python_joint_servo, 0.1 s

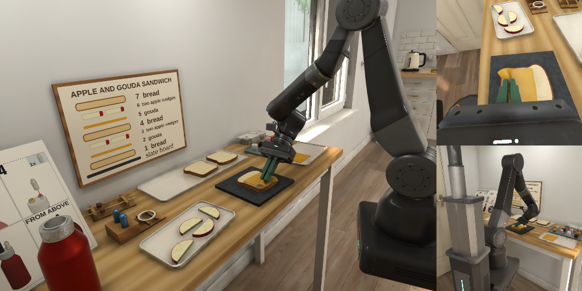R joints 17 30 102 55 59 59, 459 7 892, 25 66 -71, 94 -35 0, 4. Torso joints 390. Base. Camera 247 775 1294, 42 -85 -34, -91 -42 -7
arm.servo_j([0.288, 0.521, 1.787, 0.967, 1.032, 1.034])
arm.gripper.move(0.004)
torso.move(0.390)
base.move(0.000, 0.000, 0.000)

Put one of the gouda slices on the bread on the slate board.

arm.servo_j([0.286, 0.524, 1.783, 0.967, 1.032, 1.036])
arm.gripper.move(0.022)
